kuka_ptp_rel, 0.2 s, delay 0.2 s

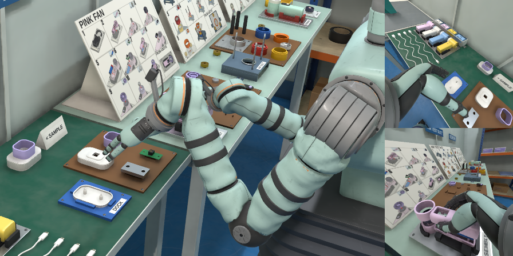R joints 13 5 -22 112 -10 -109 155, 491 -215 77, 74 4 -67, 5 -100 -1, 30, tips 13 17 104, 20 60 105, 6 59 105. L joints 25 0 -2 127 45 -138 147, 486 178 175, 51 -56 -66, -36 -83 43, 81, tips 13 10 103, 18 -89 104, 3 -90 105. Torso joints 271. Base. Camera -34 1239 897, 29 -82 -50, -92 -38 10

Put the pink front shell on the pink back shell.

R: PTP_REL {A1 -0.40, A2 0.46, A3 -0.12, A4 -1.03, A5 0.08, A6 1.50, A7 0.12}
R: GRIP(15.5)
R: SET_index({index_x 0.0, index_y 1.4, index_z 0.9})
